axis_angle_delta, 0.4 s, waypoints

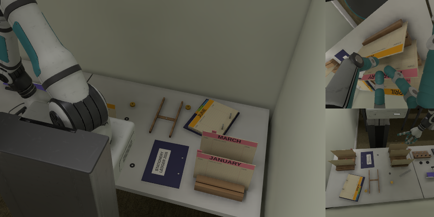R 286 260 184, 6 -42 -90, 100 4 5, 17, tips 0 -16 146, 113 -36 129, 10 13 147, -10 13 147, -113 -36 129. Base. Camera -487 -351 1135, 70 18 -69, 27 -96 2

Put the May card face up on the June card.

position: -0.5 -0.3 -3.4; rotation: 0.00 -1.00 -0.04 2.2; gripper: 1.7; thumb: 0.0 0.0 0.0; index: 0.0 0.0 0.0; middle: 0.1 0.0 0.0; ring: 0.0 0.0 0.0; little: 0.0 0.0 0.0
